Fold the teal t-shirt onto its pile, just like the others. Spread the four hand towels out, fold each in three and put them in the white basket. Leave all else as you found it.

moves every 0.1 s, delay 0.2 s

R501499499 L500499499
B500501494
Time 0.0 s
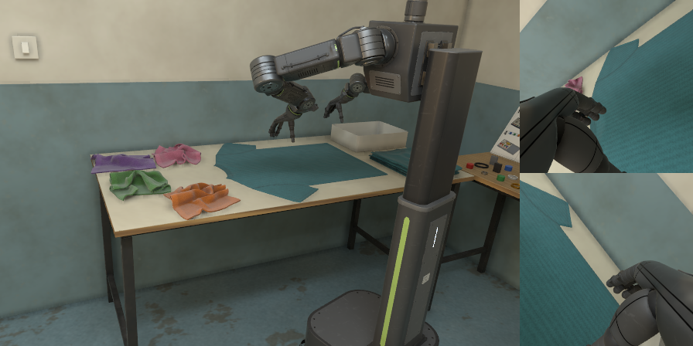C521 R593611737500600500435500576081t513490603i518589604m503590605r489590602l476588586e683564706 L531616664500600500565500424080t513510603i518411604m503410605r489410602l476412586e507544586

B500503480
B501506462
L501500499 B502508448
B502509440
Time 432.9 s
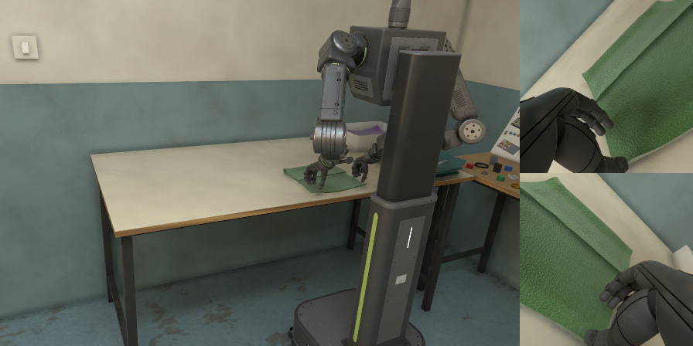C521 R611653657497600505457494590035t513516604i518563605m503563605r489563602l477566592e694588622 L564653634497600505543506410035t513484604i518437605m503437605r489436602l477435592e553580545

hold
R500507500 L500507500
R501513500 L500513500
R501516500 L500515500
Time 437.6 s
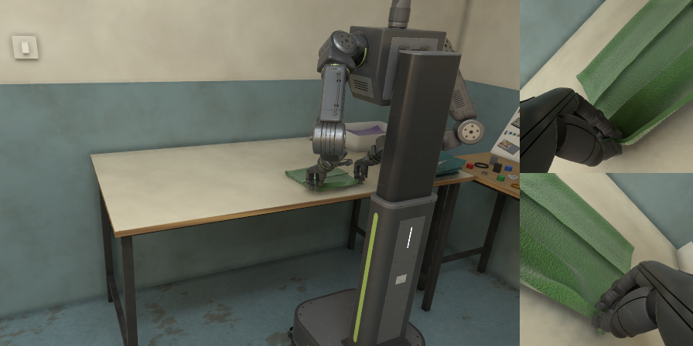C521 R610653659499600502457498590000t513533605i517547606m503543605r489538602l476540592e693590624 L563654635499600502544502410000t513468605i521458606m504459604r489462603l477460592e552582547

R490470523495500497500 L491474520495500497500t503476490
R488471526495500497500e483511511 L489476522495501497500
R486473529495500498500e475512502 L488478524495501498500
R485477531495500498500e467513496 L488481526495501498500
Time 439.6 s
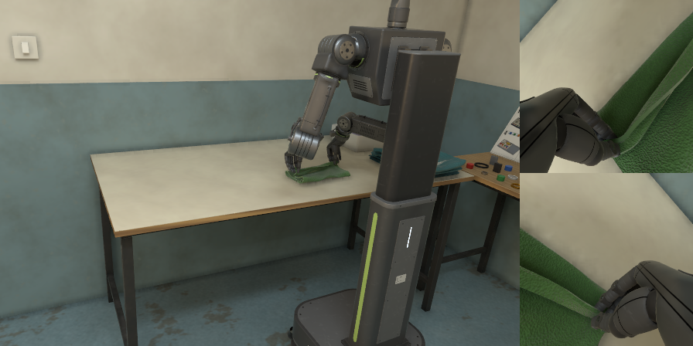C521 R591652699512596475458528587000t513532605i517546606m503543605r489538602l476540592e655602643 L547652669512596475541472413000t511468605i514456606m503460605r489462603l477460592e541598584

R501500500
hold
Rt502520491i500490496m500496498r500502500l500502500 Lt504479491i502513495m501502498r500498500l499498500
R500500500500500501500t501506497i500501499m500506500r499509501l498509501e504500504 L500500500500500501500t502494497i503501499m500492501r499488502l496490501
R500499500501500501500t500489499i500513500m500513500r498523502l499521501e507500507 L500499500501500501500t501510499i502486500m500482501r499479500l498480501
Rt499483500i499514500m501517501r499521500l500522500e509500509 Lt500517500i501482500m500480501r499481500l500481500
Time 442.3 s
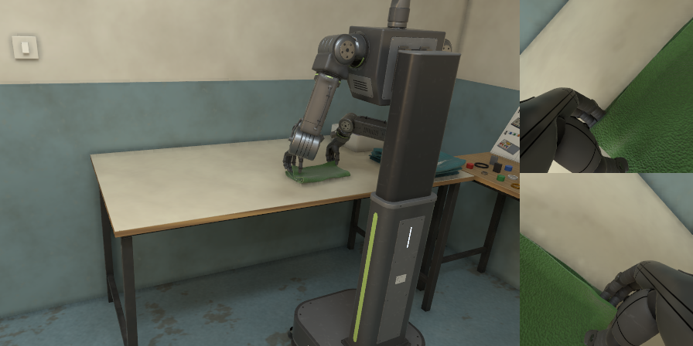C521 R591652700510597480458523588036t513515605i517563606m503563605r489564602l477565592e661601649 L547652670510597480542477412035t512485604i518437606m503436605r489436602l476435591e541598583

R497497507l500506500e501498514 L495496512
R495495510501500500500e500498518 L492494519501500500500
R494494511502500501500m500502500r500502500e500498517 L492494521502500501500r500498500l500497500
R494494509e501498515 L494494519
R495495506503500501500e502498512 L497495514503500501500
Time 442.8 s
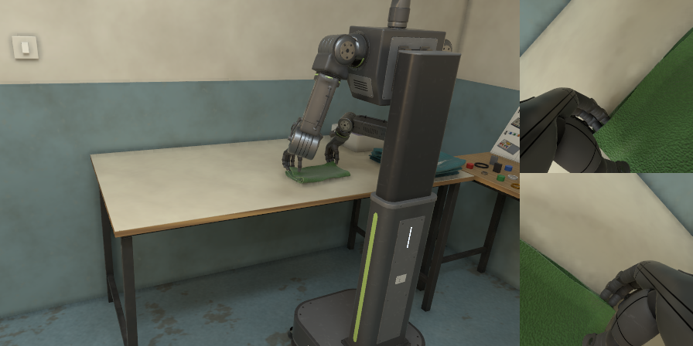C521 R589651702510598480458522588045t512511605i518568606m503568605r489568602l477571592e661601654 L545651674510597480542478412045t512489604i518432606m503432605r489432602l477431592e541598588

R494497499503500502500e502498509 L503497509503500501500
R492498495503500502500e502499505 L508498505504500502500
R491499491503500502500e500500501 L512499502
R492500490503500501500 L513500500503500502500
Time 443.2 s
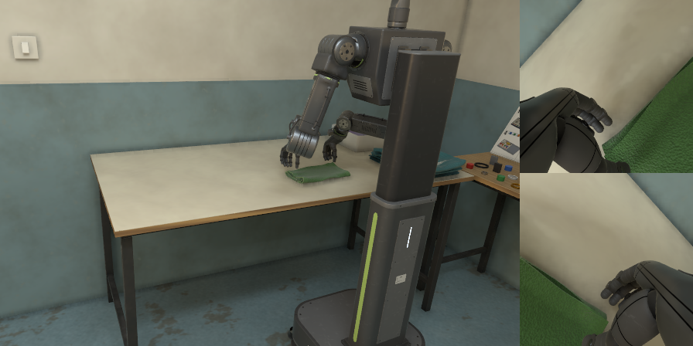C521 R587650704508598483458519589046t512510605i518568605m503569605r489569602l477571592e662600657 L544650679509598483542481411045t512490604i518432606m503432605r489431602l477429592e541598590

R494500492502500501500 L510500499
L506500499
R499500498
hold
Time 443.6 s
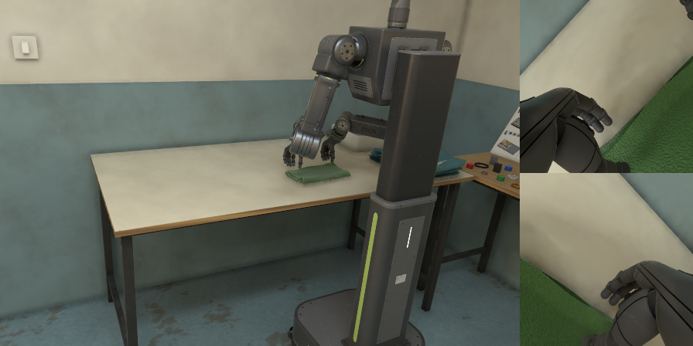C521 R585650701507599486457516589046t512510605i518568605m503569605r489569602l477571592e661600657 L548650679507599486543484411045t512490604i518432606m503431605r489431602l477429592e543599590

hold
hold
R501505498 L501506499
R501511498 L501512498
R501517498 L501517498
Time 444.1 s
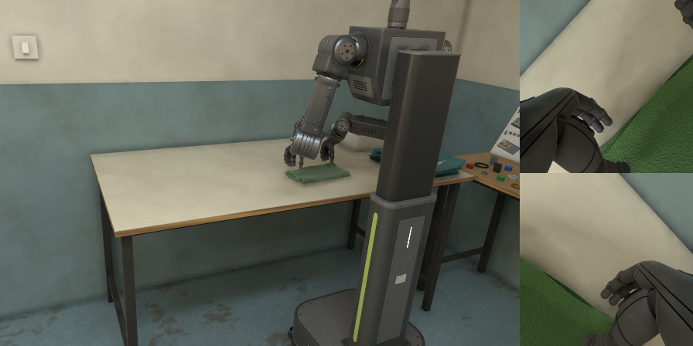C521 R584650701507599486457516589046t512510605i518568605m503569605r489569602l477571592e661600656 L548650679507599486543484411045t512490604i518432606m503431605r489431602l477429592e543599590

R501518498 L501518498
R501517499 L501516498
R501513499 L501513499
R501508499 L501508499
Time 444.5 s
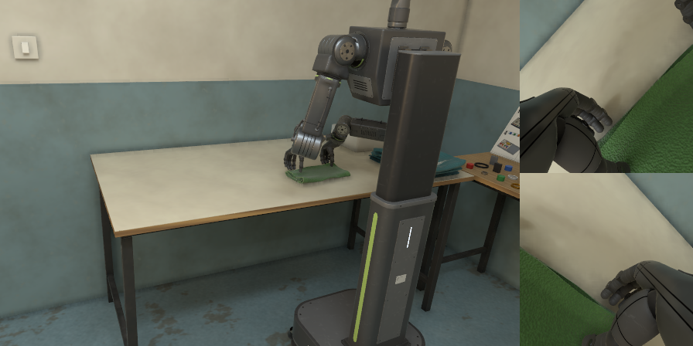C521 R585655701507599486457516589046t512510605i518568605m503569605r489569602l477571592e661600656 L548655679507599486543484411045t512490604i518432606m503431605r489431602l477429592e544599590

R501505499 L501505499
hold
Li500499500
hold
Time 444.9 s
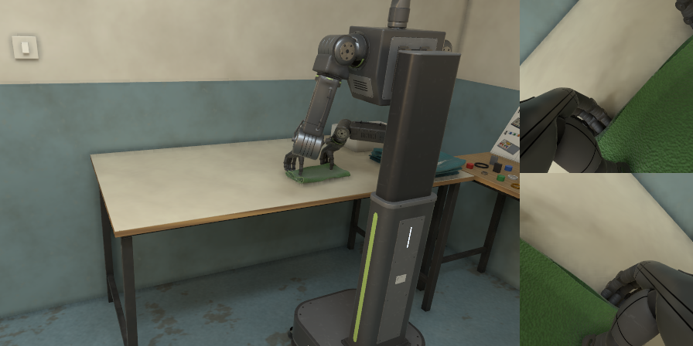C521 R585658701507599486457515589046t512510605i517568605m503569605r489569602l477571592e661600655 L548658679506599486543485411045t512490604i518432606m503432605r489431602l477429592e545599590

Rt500499500 Li500498500
Lm501500500
Ri500501500
Rt500505500i500495500m500495500r500495500l500497500 Lt501495500i500505500m500505500r500505500l500506500
hold
Rm500495500r500495500l500497500 Lt500495500m500505500r500505500l500505500
Rt500504500i500495500m500495500r500495500l500497500 Lt500495500i500505500m500505500r500505500l500505500
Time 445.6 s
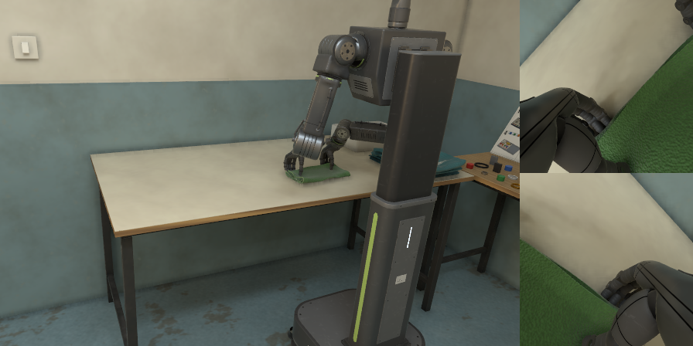C521 R585658701506599486457515589043t512511605i517567605m503566605r489567602l477569592e661600655 L548658679506599487543485411043t512489604i517433605m503434605r489433602l477433592e545599590

Rt500505500i500495500m500495500r500495500l500497500 Li500505500m500505500r500505500l500505500
Ri500495500m500495500r500495500l500497500 L500502499t500495500i500505500m500505500r500505500l500505500
Rt500505500i500495500m500495500r500495500l500497500 Lt500495500i500505500m500505500r500505500l500505500
R500501500t500506500i500495500m500495500r500495500l500497500 Lt500495500i500505500m500505500r500505500l500505500
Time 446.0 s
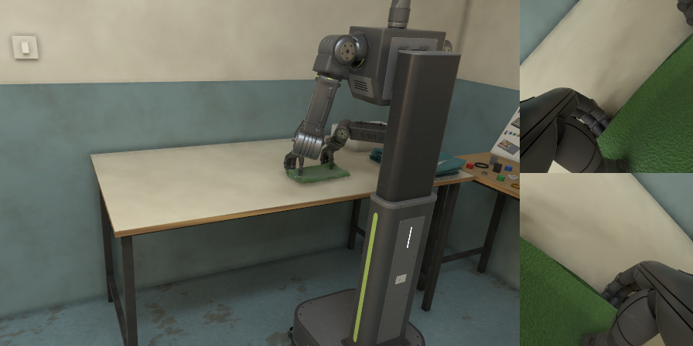C521 R585658701507599486457516589036t512512605i517561605m503560605r489560602l477565592e661600655 L548658679507599486543485411035t512487605i517438605m503440605r489439602l477439592e545599590

Ri500495500m500495500r500495500l500497500 Lt500494500i500505500m500505500r500505500l500505500
Rt500507500i500495500m500495500r500495500l500497500 Lt500493500i500505500m500505500r500505500l500505500
Rt501508499i500494500m500495500r500495500l500496500 Li500505500m500505500r500505500l500505500
Rt501509499i500494500m500495500r500495500l500496500 Lt500498500i500505500m500505500r500505500l500505500
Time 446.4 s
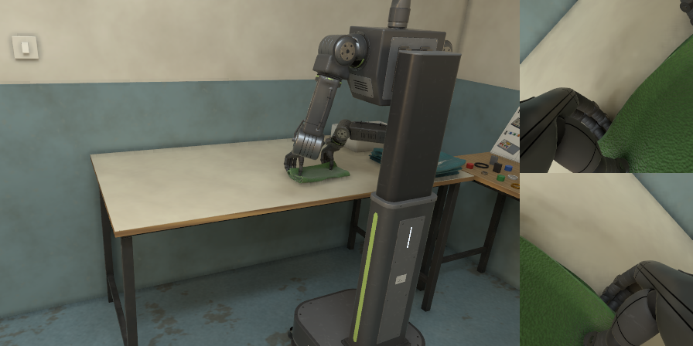C521 R585658701507599486457516589028t512514605i517555605m503554605r489554602l477562592e660600656 L548658678507599486543484411028t512486605i517444605m503446605r489445602l477445592e545599590

Ri500494500m500495500r500495500l500495500 Li500505500m500505500r500506500l500505500
Rt500503500i500494500m500494500r500495500l500495500 Li500506500m500506500r500506500l500505500
Ri500493500m500494500r500495500l500494500 Li500506500m500506500r500506500l500505500
Ri500493499m500494499r500495500l500494500 Li500506500m500506500r500506500l500505500
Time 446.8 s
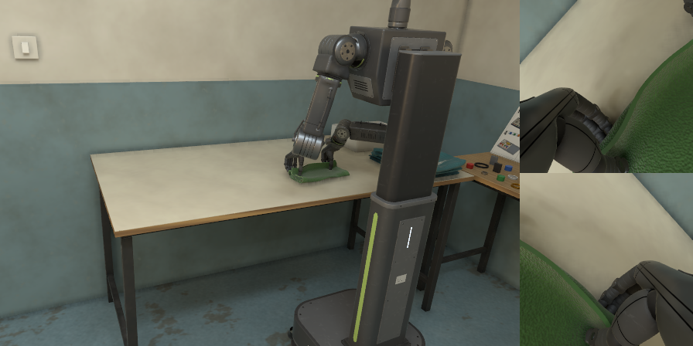C521 R585658701507599486457516589019t512517605i517548606m503548606r489549602l477556592e660600656 L548658679507599486543484411022t512485605i517450606m503452606r489452603l477451592e545599590

Ri500492498m500493499r500494500l500494500 Li500507499m500506499r500506500l500505500
Rm500493499r500494500l500494499 Li500507498m500506499r500506499l501505500
Rt501512498m501498498r501495500l500491499 Li500506498
Rt502522495i499491496m501496497l500492500 Lt501486498i500503499m500503498
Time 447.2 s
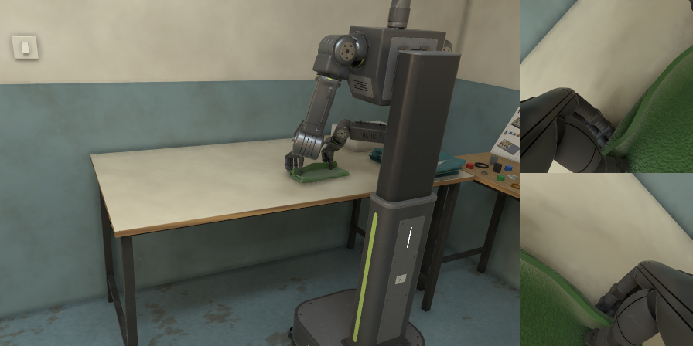C521 R585658701507599486457516589014t512516605i518542606m503543606r489543603l477549592e660600656 L548658679507599486543484411016t512486605i518456606m503458606r489459603l476458592e545599590

Rt503531491i498487494m501494496 Lt501476495i499507497m501504497l500501500
Rt503531490i498486493m501493496r500498499 Lt502468491i498512495m501507496
Ri498487494 Lt502469490i498513494
Lt502472491
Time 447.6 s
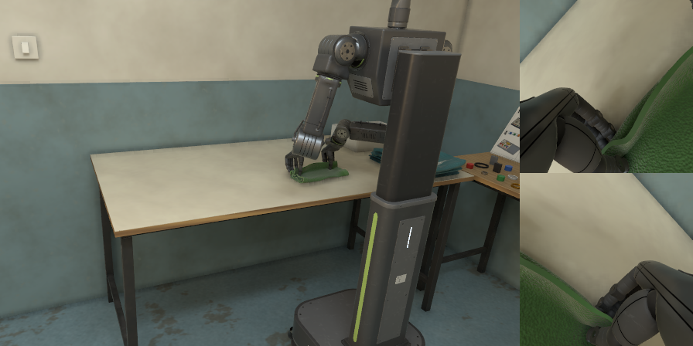C521 R585658701507599486457516589008t512520605i519541605m503542605r490540603l476540592e660600656 L548658678507599486543484411010t513482605i518459605m503460605r489461602l477460592e545599590

Ri498486493m500492496 Lt502471491i495511495m501509496
Rt504527491i499485493 Lt502470490i496512494
Li496514493
Lt502470490
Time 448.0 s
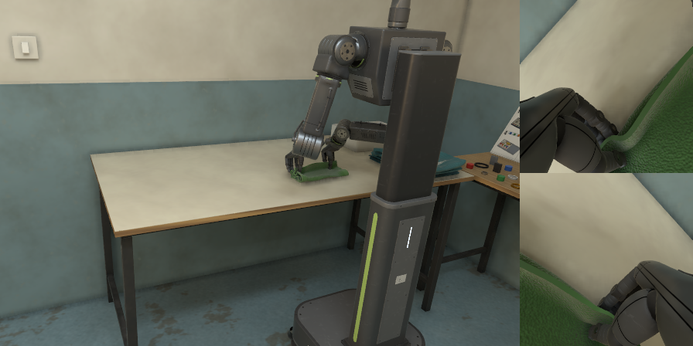C521 R585658701507599486457516589008t511522604i517542605m505542605r489540603l477540592e660600656 L548658679507599486543484411007t513479605i519460605m503459606r489461602l477460592e545599590

R501500499 Li498515493
R502497497502500501500t503528490 L500498499502500500500
R503493495503500501500 L501493499503500501500
R504486492505500502500 L501486499505501502500t502470489
R506479490507500503500 L501479498507502503500
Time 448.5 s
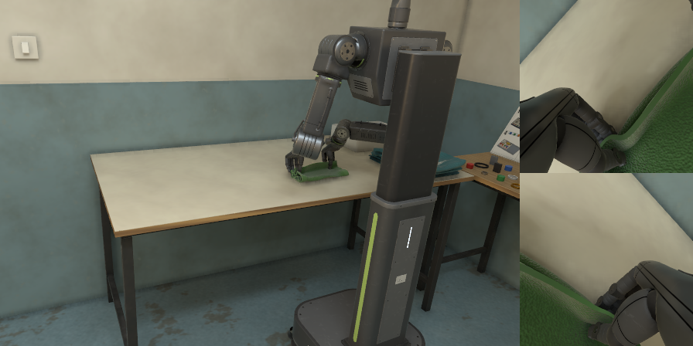C521 R585658700506599486457515589007t512522604i520542605m505542606r489540603l477540592e661601655 L548657679507599486542485411006t513478605i519460605m504459607r489461602l477460592e545599589

R506473489508500504500m499491496 L501473497508503503500
R506468489508500504500 L501468497509504503500e490495485
R505463490509500504500i496485493 L502463496510505503500e488493484
R504458491509500504500t503528490i496484492m498490495 L502458494510506502500
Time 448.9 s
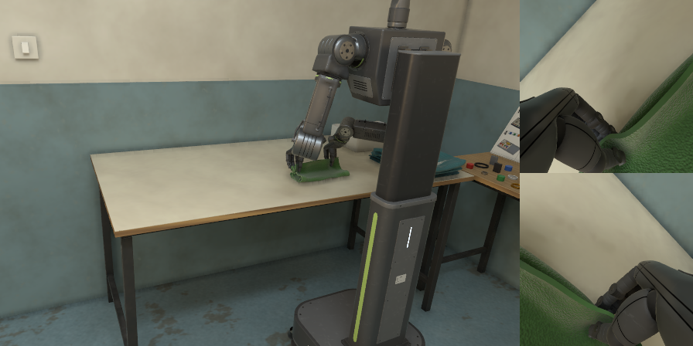C521 R586651698503600494457507590007t512523604i520542605m506542606r489540603l477540592e666601651 L548651678503600493541492409005t513477605i519460605m504459607r489461602l477460592e543599585

R504454492510500504500 L503454493511507502500
R504451492510500504500e508499486 L504451491512508501500
R503451493509500504500e503500482 L503451492512508501500
R502452495509500504500e501501484 L502452494511508501500
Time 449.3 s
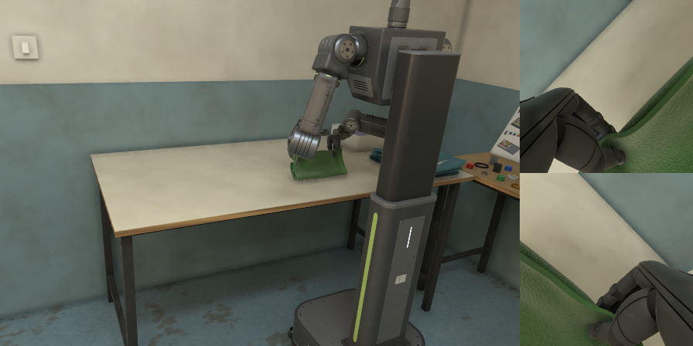C521 R587637696498600504457496590006t512523604i519542606m505542607r489540603l477540592e670600647 L549637677501600505535504406005t514477605i519459605m504458607r489461602l477460592e539596579

R501455500509500504500 L501455500510507502500
R500457508509500504500 L500457507510507502500
R499460517508500504500 L498460516509506502500
R497461525508500504500 L496461525509506503500
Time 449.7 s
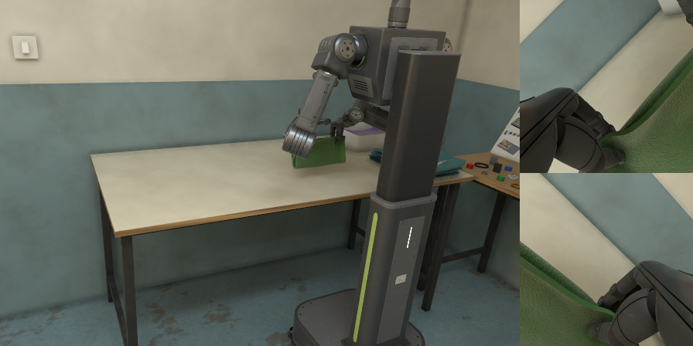C521 R588622695493599514457485589006t512524604i519543606m505542607r489541603l477540592e670600644 L549622676500599517526516405005t514476605i519459605m504458607r489461602l477460592e534593575

R495463534508500504500 L494462534509506503500
R493463541508500503500 L492463542509505503500
R491465549507500503500 L491464549508505503500
R490466552507500503500e481495542 L490466552508504503500
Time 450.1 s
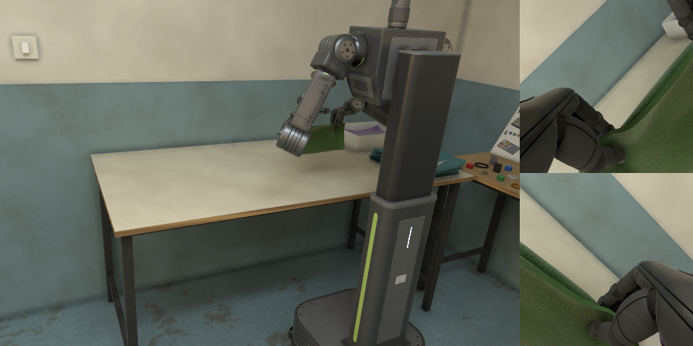C521 R586609703489597522458475587006t512524604i519543606m505543607r489541603l477540592e666601650 L548609685498596526519526405005t514476605i519458605m504458608r489461602l477460592e530593584

R492471549506500503500 L491471548506504503500
R494477540505500503500 L493477540505503502500
R497485525 L496485525
hold
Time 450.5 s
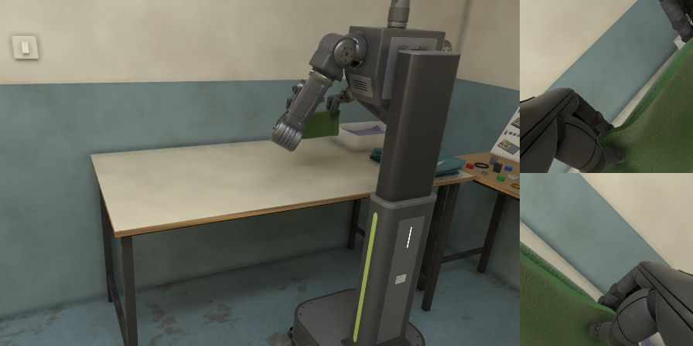C521 R582599720486595529459468585006t512524604i519543606m505543607r489541603l477540592e660599663 L544599701496594534514534407005t515476605i519458606m504458608r489461602l477460592e527593600

hold
hold
hold
hold
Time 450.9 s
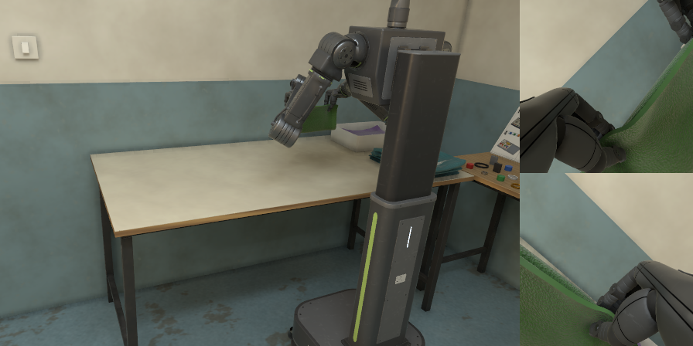C521 R581596725485594531459466585006t512524604i519543606m505543607r489541603l477540592e659598665 L543596706496593535513536407005t515476605i519458606m504458608r489461602l477460592e526593603

hold
hold
hold
B502495500
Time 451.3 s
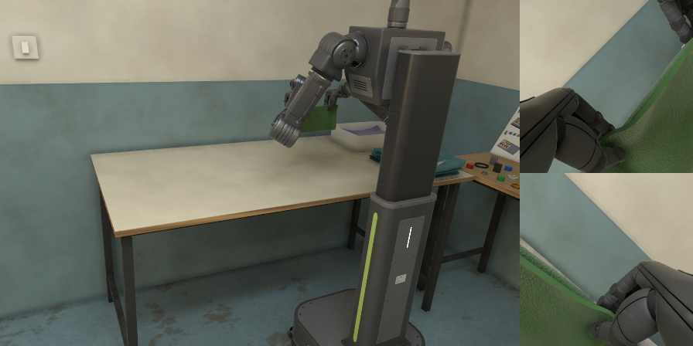C521 R581597725485594531459466585006t512524604i519543606m505543607r489541603l477540592e659598665 L543596706496593535513536407005t515476605i519458606m504458608r489461602l477460592e526593603

B505487500
B509476500
B513465500
B517456500
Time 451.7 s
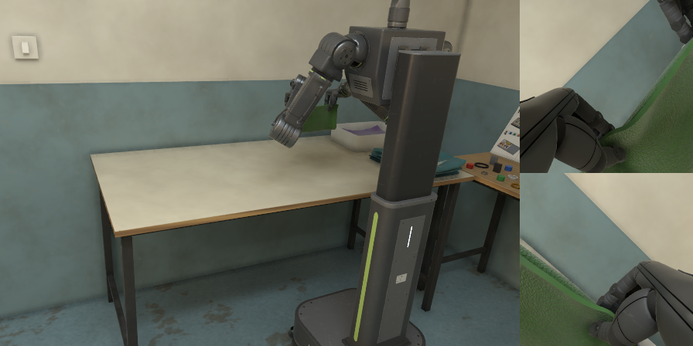C521 R583596726485594531459466585006t512524604i519543606m505543607r489541603l477540592e663598669 L545596708497593536513536408005t515476605i519458606m504458608r489461602l477460592e530593607

B520449500
B522443500
B524439501
B525437501
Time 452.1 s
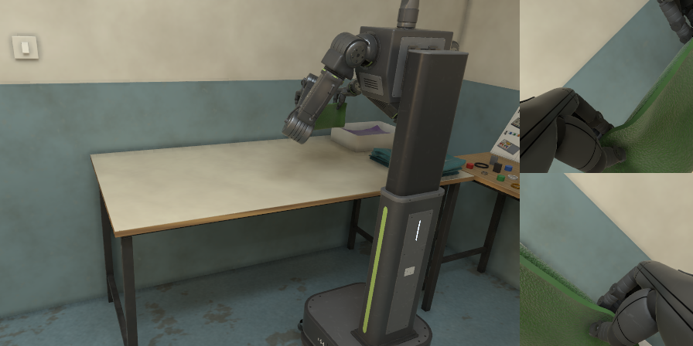C521 R598597743485594531459466585006t512524604i519543606m505543607r489541603l477540592e679598685 L560596724496593535513536407005t515476605i519458606m504458608r489461602l477460592e546593623

B525436500
B524437500
B523441500
B521446500
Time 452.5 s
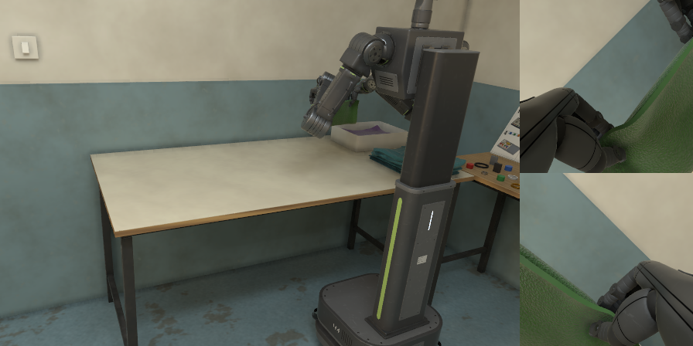C521 R617597764485594531459466585006t512524604i519543606m505543607r489541603l477540592e698598706 L579596745496593535513536407005t515476605i519458606m504458608r489461602l477460592e565593644

B518453500
B515461500
B512470500
B508480500
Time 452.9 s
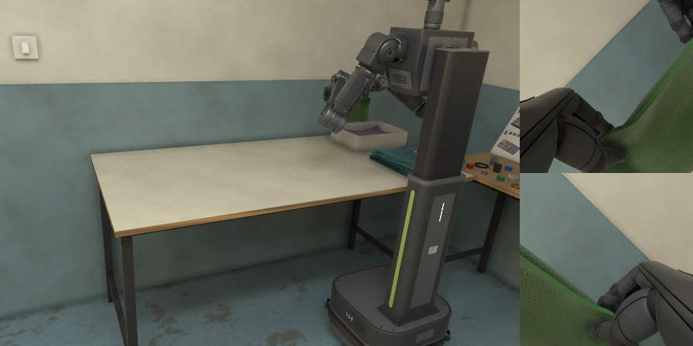C521 R634597781485594530459466585006t512524604i519543606m505543607r489541603l477540592e713598722 L596596763496593535513535407005t515476605i519458606m504458608r489461602l477460592e580593660

B504490500
hold
hold
hold
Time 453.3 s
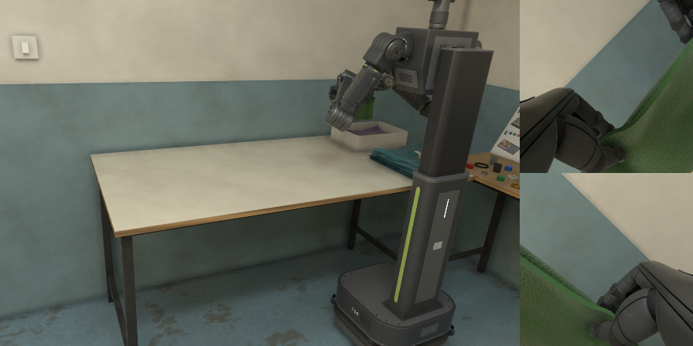C521 R639597787485594530459466585006t512524604i519543606m505543607r489541603l477540592e717598727 L601596769496593535513535407005t515476605i519458606m504458608r489461602l477460592e584593664

hold
hold
hold
hold
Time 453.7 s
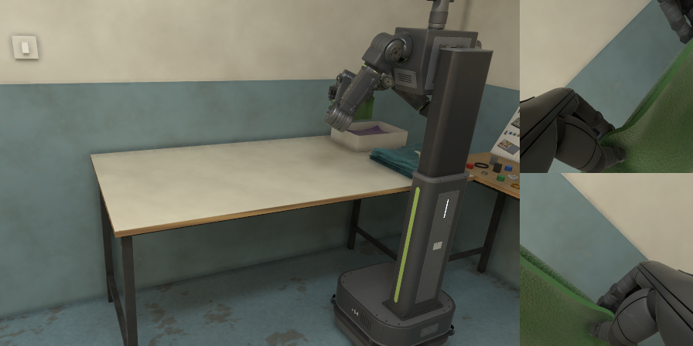C521 R639596786485594531459466585006t512524604i519543606m505543607r489541603l477540592e717598727 L600596768496593535513536407005t515476605i519458606m504458608r489461602l477460592e584593664

hold
R511499503 L511499503
R523499508 L523499508
R538499515 L538499515
